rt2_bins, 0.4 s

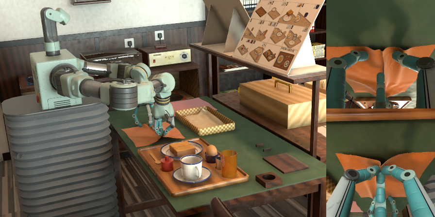R 395 -319 38, 1 25 -97, -84 53 13, 0, tips 0 -9 145, 7 5 145, -4 2 144. L 395 -128 19, -1 -26 -97, 89 44 -12, 53, tips 0 34 147, 30 -18 146, -30 -17 147. Base. Camera -201 -2000 702, 32 90 -30, 93 -36 -6

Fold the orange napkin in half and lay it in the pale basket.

0 128 128 128 128 128 128 255 128 128 128 128 128 128 128 128 128 125 130 127 128 128 128 201 128 126 128 127 128 128 132 129 128 128 128 128
